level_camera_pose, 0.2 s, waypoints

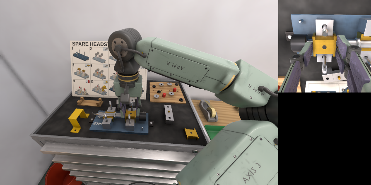R -33 312 288, 0 100 0, -100 0 6, 43. Base. Camera 1349, 0 61 80, 100 0 0
R492578322500600500400500506043 B500500500

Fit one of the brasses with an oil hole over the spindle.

R492578322500600500400500507047
